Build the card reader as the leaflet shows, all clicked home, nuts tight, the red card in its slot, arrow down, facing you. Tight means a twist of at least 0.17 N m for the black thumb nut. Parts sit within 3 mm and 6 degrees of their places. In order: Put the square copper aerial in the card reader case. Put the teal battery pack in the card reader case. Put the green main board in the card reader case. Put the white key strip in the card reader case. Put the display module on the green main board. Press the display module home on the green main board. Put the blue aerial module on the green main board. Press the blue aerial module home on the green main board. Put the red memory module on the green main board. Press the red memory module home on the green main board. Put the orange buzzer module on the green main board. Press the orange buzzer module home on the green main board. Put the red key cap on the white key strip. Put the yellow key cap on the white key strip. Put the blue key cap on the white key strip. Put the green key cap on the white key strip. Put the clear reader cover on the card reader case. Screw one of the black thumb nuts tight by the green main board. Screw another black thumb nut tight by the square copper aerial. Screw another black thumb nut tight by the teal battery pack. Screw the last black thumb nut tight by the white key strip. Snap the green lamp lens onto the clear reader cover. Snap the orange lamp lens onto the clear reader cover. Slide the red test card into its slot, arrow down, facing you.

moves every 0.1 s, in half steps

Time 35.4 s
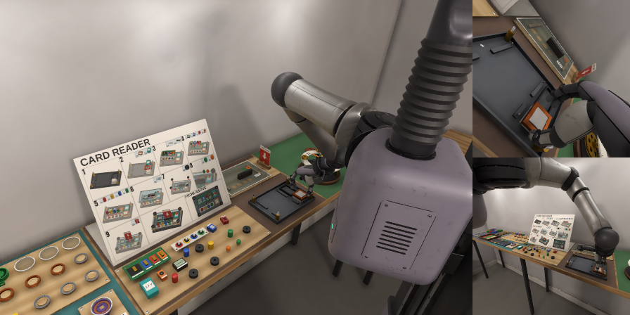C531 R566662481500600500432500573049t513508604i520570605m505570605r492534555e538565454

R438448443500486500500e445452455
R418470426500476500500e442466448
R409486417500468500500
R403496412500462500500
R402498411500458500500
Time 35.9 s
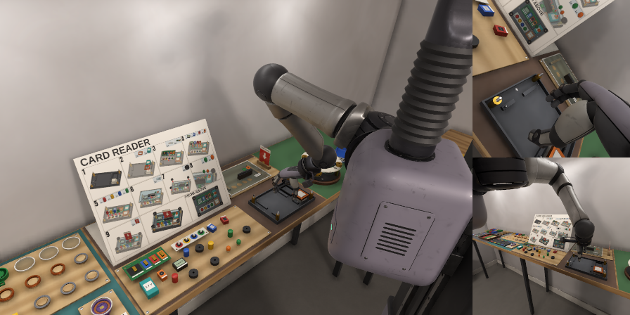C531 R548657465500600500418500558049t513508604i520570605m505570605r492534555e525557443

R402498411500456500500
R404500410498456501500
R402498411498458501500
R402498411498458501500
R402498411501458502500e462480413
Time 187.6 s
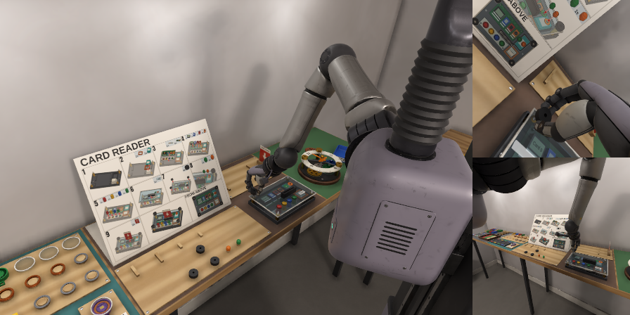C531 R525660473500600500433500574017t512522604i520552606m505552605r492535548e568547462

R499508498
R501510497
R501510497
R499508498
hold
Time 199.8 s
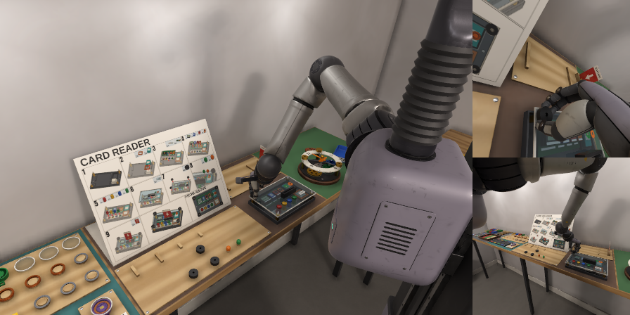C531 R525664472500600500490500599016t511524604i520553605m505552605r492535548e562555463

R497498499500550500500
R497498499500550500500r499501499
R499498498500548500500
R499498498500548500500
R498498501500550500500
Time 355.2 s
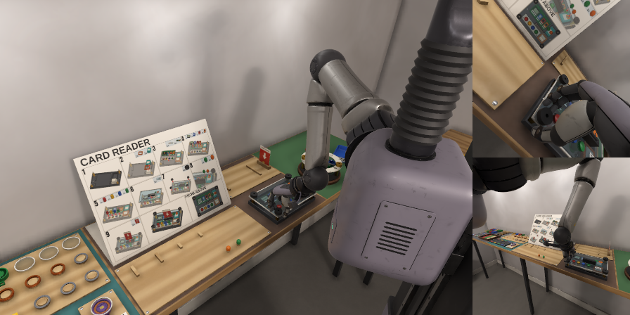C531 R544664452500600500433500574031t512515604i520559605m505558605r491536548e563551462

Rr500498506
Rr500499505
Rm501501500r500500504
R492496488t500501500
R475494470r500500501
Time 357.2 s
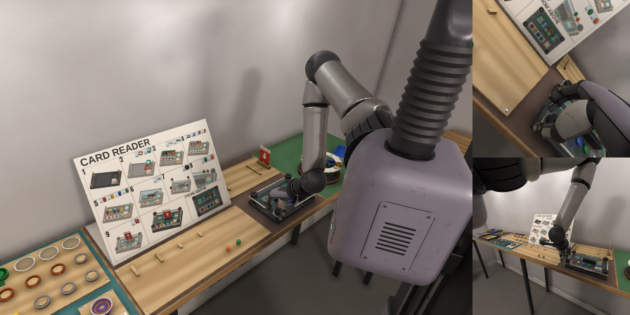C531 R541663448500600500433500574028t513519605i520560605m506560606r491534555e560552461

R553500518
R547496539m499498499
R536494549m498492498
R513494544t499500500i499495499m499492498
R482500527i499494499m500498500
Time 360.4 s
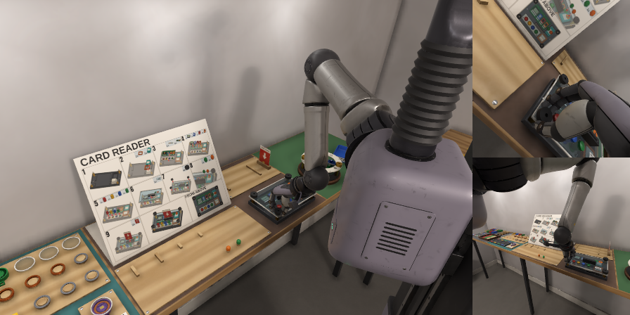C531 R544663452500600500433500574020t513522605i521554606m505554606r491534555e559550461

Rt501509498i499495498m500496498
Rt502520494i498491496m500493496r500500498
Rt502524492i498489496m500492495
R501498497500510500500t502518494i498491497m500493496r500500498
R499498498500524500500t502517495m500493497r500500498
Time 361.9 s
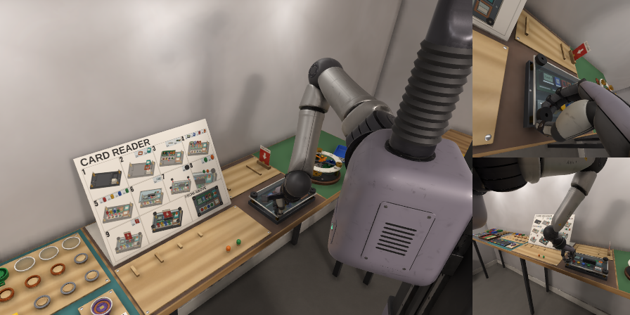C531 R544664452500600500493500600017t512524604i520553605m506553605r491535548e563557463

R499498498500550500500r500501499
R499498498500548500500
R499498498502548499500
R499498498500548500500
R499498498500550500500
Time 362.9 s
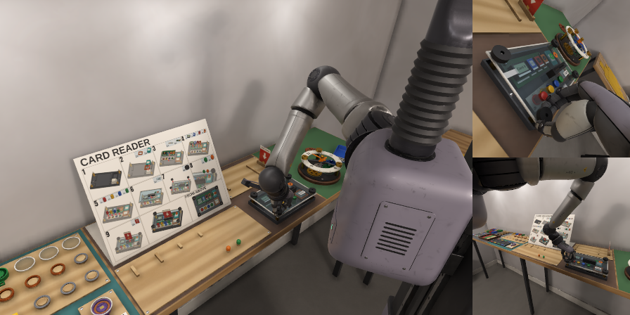C531 R544664452500600500566500575017t511524604i520553605m506553605r491536547e563562464

R499498498500550500500
R499498498500550500500
R499498498500548500500t506519494i499490497m499491496
R499498498500548500500t507522492i498489496m499489495
R499498498500550500500t508524491i498488496m499488495
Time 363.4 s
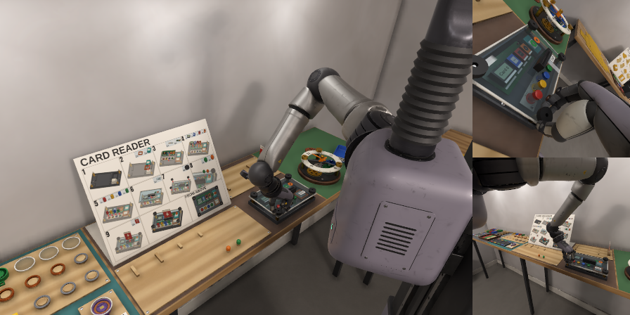C531 R544664452500600500589500546016t510524604i521553605m505553605r491536547e563563464

R499498498500550500500
R499498498500544500500
R499498498500534500500
R499498498500524500500
R499498498500518500500
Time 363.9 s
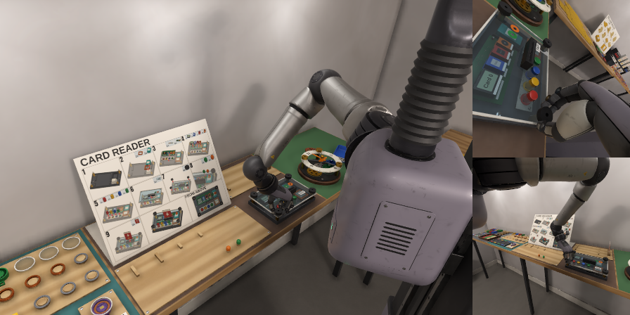C531 R544664452500600500598500518016t509524604i521552605m505554605r491536547e564564464

R499498498500516500500t511524491
R499498498500516500500
R499498498500518500500
R499498498500518500500
R501498497500518500500
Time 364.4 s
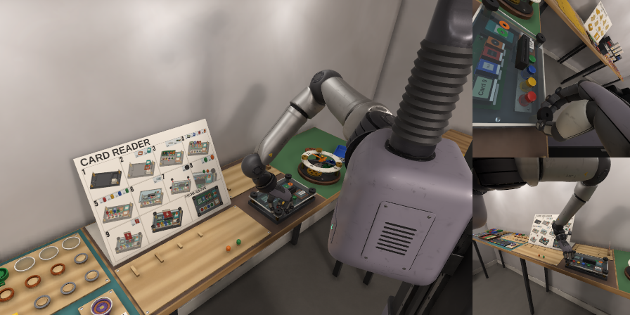C531 R544664452500600500600500506015t514525604i521552605m505554605r491536547e565564464

R501498496500518500500t506522491m499487494
R501498496500518500500
R500498494500516500500e516508503
R500498494500522500500t503522491
R500498494500534500500
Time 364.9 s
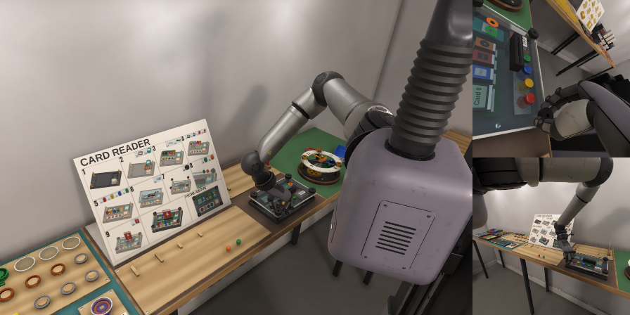C531 R544664453500600500600500493014t516526604i520551605m505554605r491536547e567566465

R500498494500538500500
R500498494500532500500
R500498494498524501500
R499498492498520501500t504521491m500485493
R499498492500518500500
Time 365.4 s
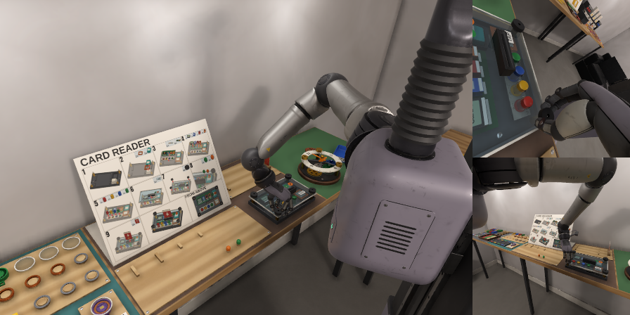C531 R544664453500600500596500474015t514526604i520551605m505555606r491536547e570567465

R499498492500518500500
R499498492500524500500
R497498492500534500500
R497498492500536500500
Ri498492497m497484493
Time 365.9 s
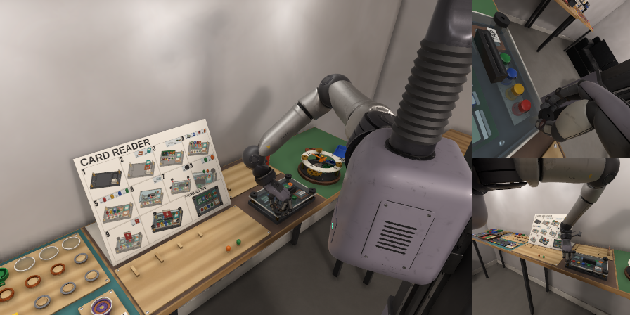C531 R544664453500600500590500457015t512525604i521550605m507555605r491536547e572567465

R499498496500496500500
hold
hold
hold
hold
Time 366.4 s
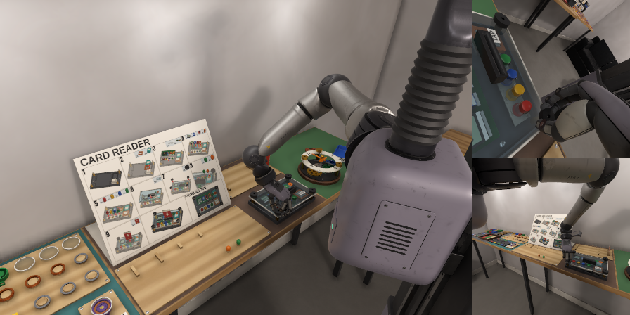C531 R544664453501600500590500457015t512525604i520549605m504555606r491536547e572567465

R499498498500500500500
hold
hold
hold
R499498498500500500500
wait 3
Rt507521492i498493497m501485493
Rt504510497i499497499m501492497
Rt500499500i500501500m499500500
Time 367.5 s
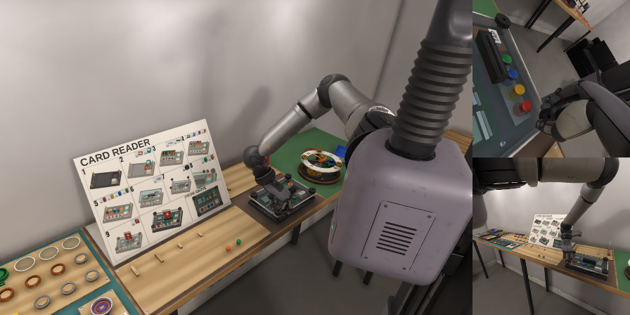C531 R544664453501600500591499458015t512525604i520549605m504555606r491536547e571567465

Rt500498500i500501500m499502500
Rt500498500i500503500m499503500
Rt500497500i500504500m499503500
Rt501496500i500507500m500504500r500499502
Ri500507500m501501499r500498505
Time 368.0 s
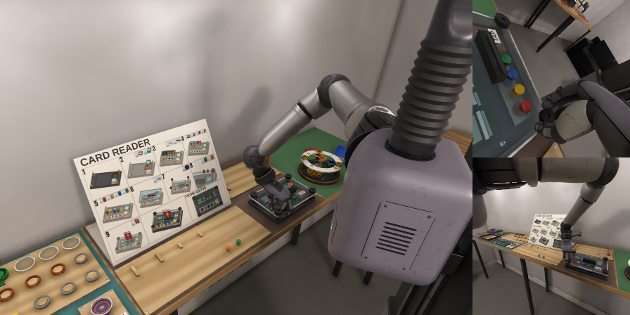C531 R544664453501600500590499457024t511521604i520555605m503560606r491536547e572567465

Rt501498501r500498506
R498486494m501499500r500499505
R492468488m501500500r500500504
R476456472
R452456453
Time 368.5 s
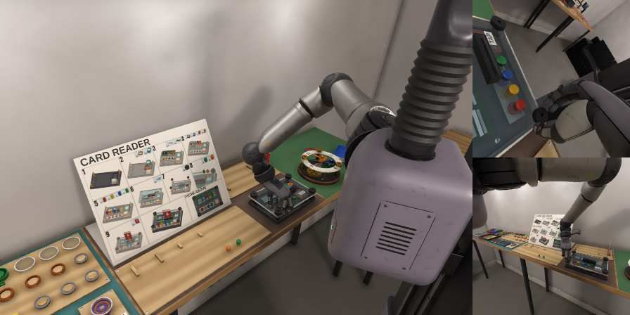C531 R543660452501600500590500457028t512519605i520560605m505560605r492534555e573566465

R435466439500492500500
R426482432500480500500
R437494439500460500500
R452498453500442500500
R467498465498428501500
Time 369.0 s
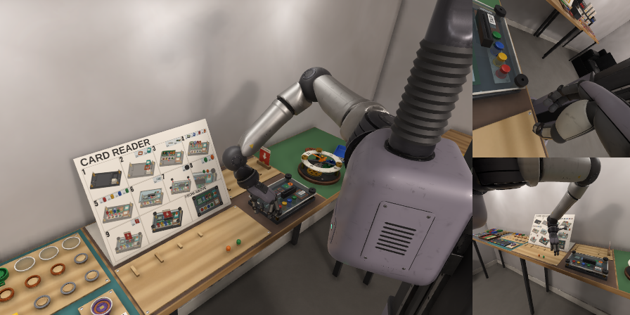C531 R529656439501600501597500476028t512519605i520560605m505560605r492534555e556562462

R473498469498422501500
R473498471500422500500
R471500472500422500500
R472500474501422502500
R474498473500420500500e456494475
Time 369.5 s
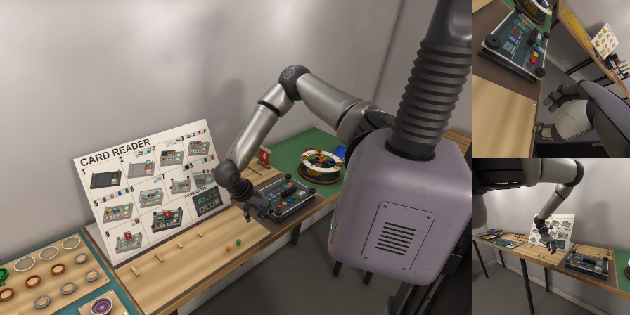C531 R523656433500600500594500534028t512519605i520560605m505560605r492534555e541560456

R474498473500420500500e457494472
R474498473500422500500
R471500472498422501500
R471500472500422500500
R474504473500420500500
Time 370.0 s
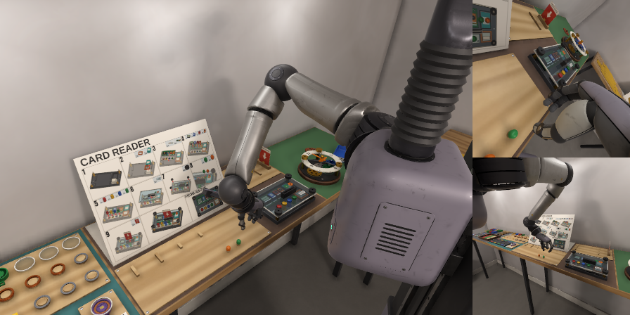C531 R517656428500600500559500581028t512519605i520560605m505560605r492534555e532558449

R475508475500420500500
R477516476500426500500
R480526479500434500500
R488526483500452500500
R494518489500472500500
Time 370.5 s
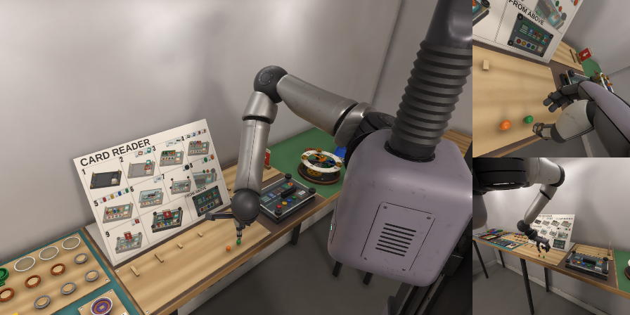C531 R513660423500600500509500600028t512519605i520560605m505560605r492534555e525559443

R498506494
hold
hold
R501510502t500505500i500497501m500495500
R503522501501502502500
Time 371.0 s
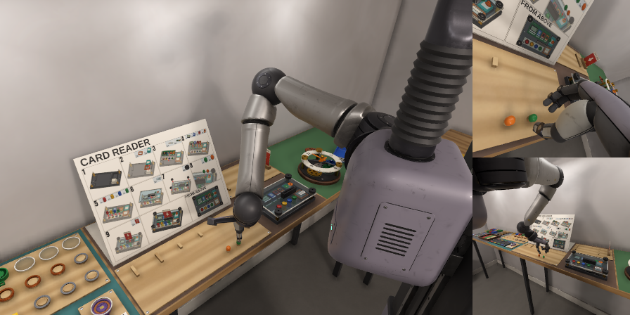C531 R512661423500600500505500600027t512520605i520559605m505559605r492534555e525559442

R503530501i500496500
R502530499t501505499
R500526500t501512496i499494498m500495498r500500498
R499522498t501500500i500499500m500499500r500499500
R499514498t500497501r500500501
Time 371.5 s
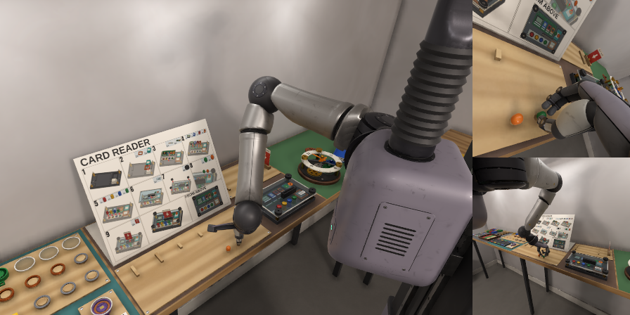C531 R512667423499600500505500600010t513530603i520553604m505553604r492534554e523564441

Rm500502501r500500501
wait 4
R501498497
R503498497
hold
hold
hold
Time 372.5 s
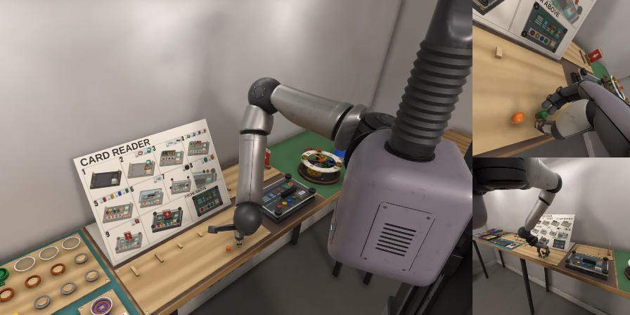C531 R513668423499600500505500600017t513525605i520555605m505554605r492534555e523565441

Rt500505500i500496500m500496500
Rt500506500i500495500
Rt500506500i500495500m500495500
Rt500505500i500495500m500495500
Rt500500499i500499500m500495500
Rm500497500
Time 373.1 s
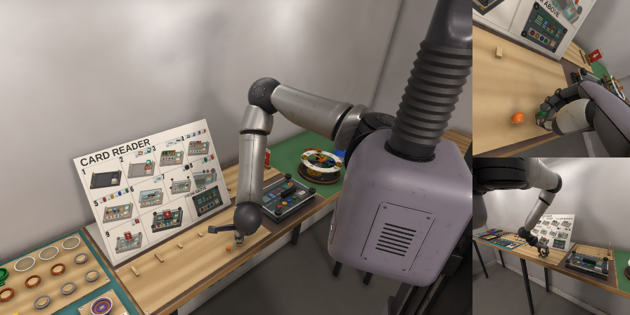C531 R513668423499600500505500600007t513529605i521550606m505548606r492534555e523565441

Rt500506498i499497499m500499499
Rt501512497i499495498m500499498r500500498
R499496498t501511497
R499484498t501509498m500497499r500500497
R500466500m500496499e513476513
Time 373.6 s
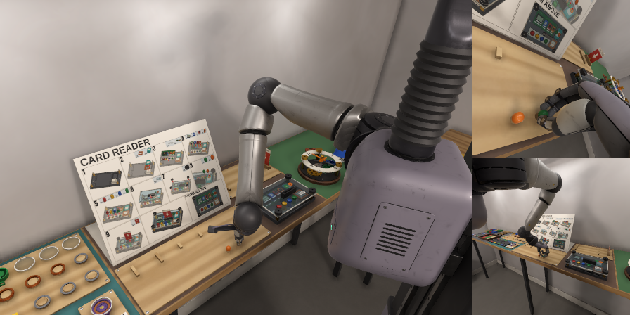C531 R513668423499600500505500600006t513531604i520550605m505549605r492534553e523564441

R506444506500496500500r500500498e523456520
R511432515500488500500m500496498r500500498e537442530
R524438534500476500500t501509497i499494499r500500498
R534452550500466500500r500500498
R542474562500458500500r500500498
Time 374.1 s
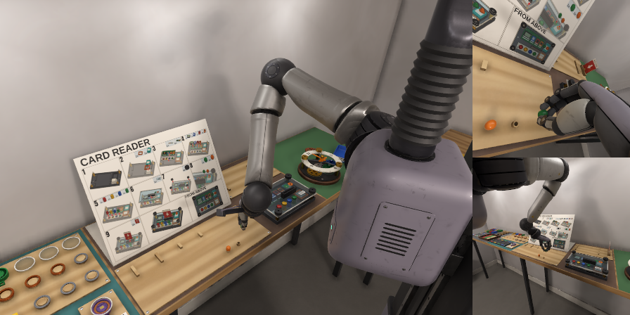C531 R515657427499600500496500600005t512531605i521550606m506548605r492534550e531553448

R545488565500456500500t502510497i498494498m499495498r500501498
R546496569502456499500t502511496i498493497r500501498
R546498569502456499500
R546498569502456499500r500501499
R546498569500456500500r500501499
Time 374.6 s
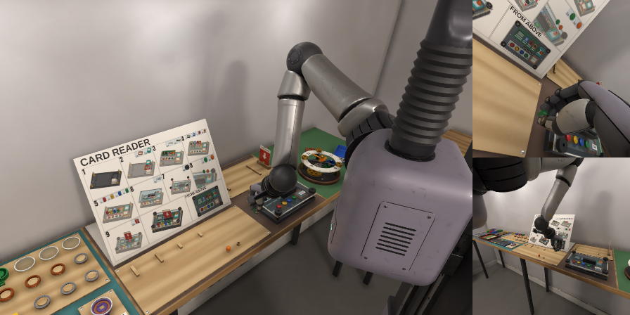C531 R526654444499600500461500592005t513531604i520549605m505548605r492535548e547545455

R546498569500456500500
R549498570500456500500
R554500579502462499500
R560500590502472499500
R567500598501484497500
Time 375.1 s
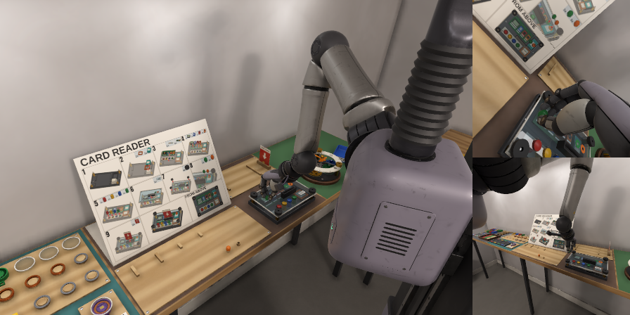C531 R537654461499600500436500577005t513531604i520549605m505548605r491536547e561538457

R570498601e570490506
R571498603e570496506
R567500600e566504507
R560510592e541516509
R551520576e527528512
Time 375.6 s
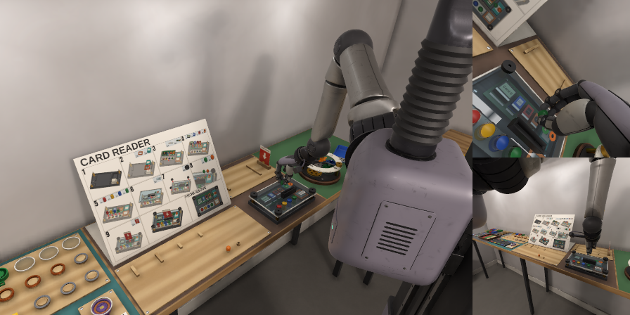C531 R550655481500600499433500575005t513531604i520549605m505548605r491536547e575538459

R534530552e520538514
R520534529e518538515
R508524510e512528511
R501512502e506518506
Re501506502
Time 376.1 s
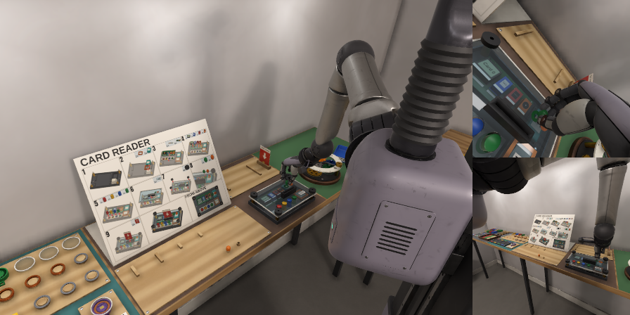C531 R556661490500600500433500575005t513531604i520549605m505548605r491536547e578544461

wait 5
R497498499
hold
hold
hold
R499500498
R501502496
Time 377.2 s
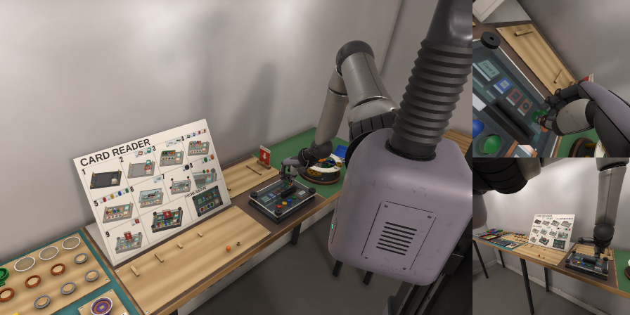C531 R556661490500600500433500575005t513531604i520549605m505548605r491536547e578544461

R501506496
R501508497
R499510498
R499510498
hold
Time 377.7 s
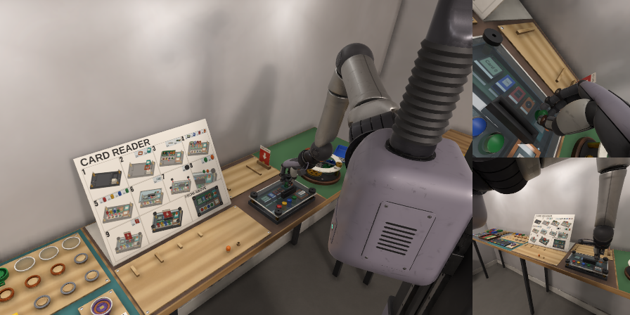C531 R556663490500600500433500575005t513531604i520549605m505548605r491536547e579546462

hold
hold
hold
Rt501505498i499496499m500498499
Rt500499500i500499500m500499500
Rt500499500i500502500m500502500
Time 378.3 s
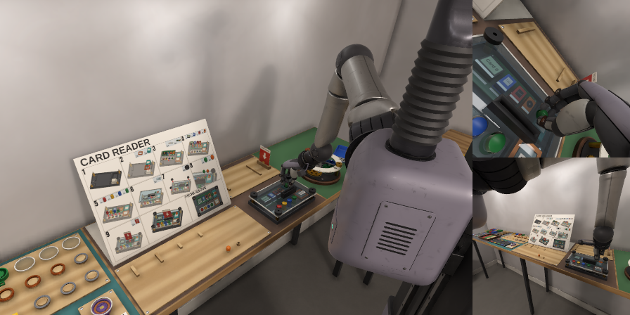C531 R556663490500600500433500575007t513529604i521550606m505548605r491536547e579547462

Rt500498500i500503500m500503500
Rt500498500i500503500m500503500
hold
Rr500499501
Rt500499500m500501500r500499504
R499496498i499499500
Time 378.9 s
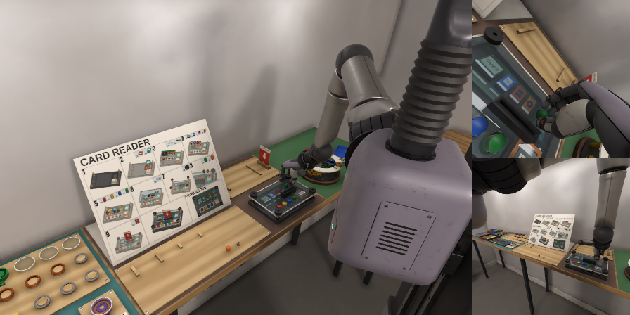C531 R556663490500600500433500575012t512527605i521553606m505551605r492535547e579547462

R498492501m501501500r500499505
R496486501r500499505
R497480499
R499480498
R499486498r500500501
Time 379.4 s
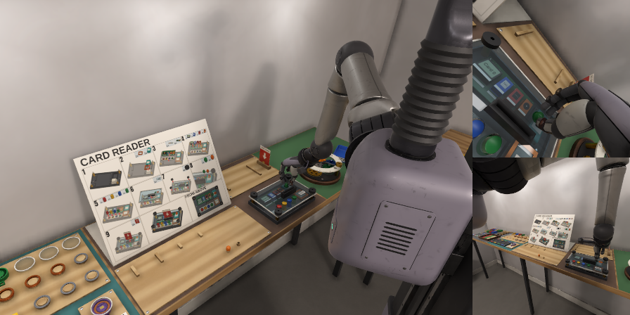C531 R556661490500600500433500575012t512527604i520552606m506552605r492534555e578544461

hold
hold
hold
Rt500505500i500494500m500495500
hold
Rt500505500i500493499m500495500
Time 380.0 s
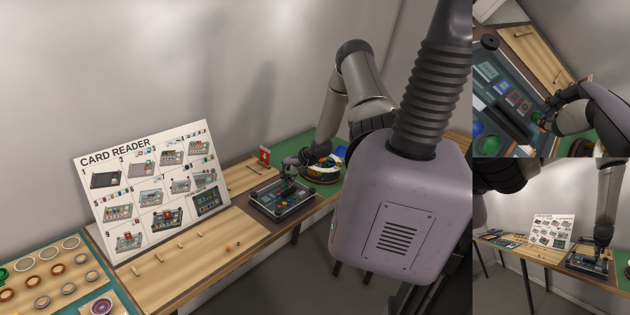C531 R556660490500600500433500575006t512530605i520548606m506549605r492534555e578543461

Rt500505500i500493499m500495500
Rt500505500m500495500
Ri500498500m500497500
R499500498t501506498i499497499m499497499
R499504498t501512495i498494498m499495497r500500498
